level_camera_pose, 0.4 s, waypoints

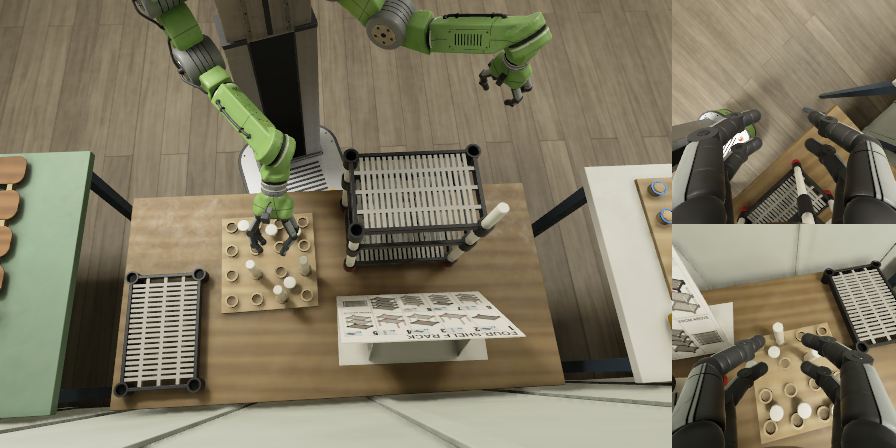R -135 1022 304, -8 76 -64, -99 0 12, 40, tips 18 -28 147, 18 28 147, -18 28 147, -18 -28 147. L 459 950 720, 18 96 20, 74 0 -67, 52, tips 18 34 147, 18 -34 146, -18 -34 146, -18 34 147. Base. Camera 1266, 2 94 33, 100 -2 0
R466756326492576436401500512040t500500500i500500500m500500500r500500500 L615737430518596520574500433052t500500500i500500500m500500500r500500500 B500500500

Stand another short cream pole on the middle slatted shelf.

R448778325492576435401500513040i500499500m500501500 Lt500500499
